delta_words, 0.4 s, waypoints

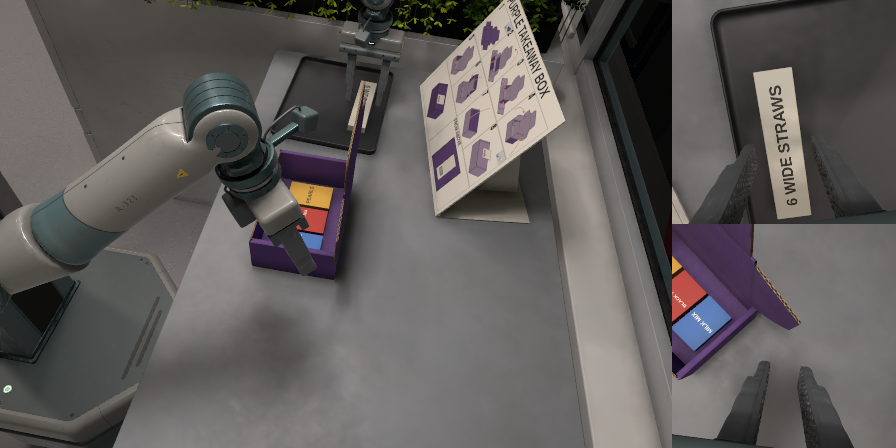R -12 584 393, 31 95 1, 48 -15 -87, 30. L 115 725 940, -1 100 0, -98 0 20, 58. Base. Camera 1565, 5 79 61, 100 -7 0

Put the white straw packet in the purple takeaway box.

R right 0 tipaway 0 L down 22 near 1 tipaway 0 B500500500
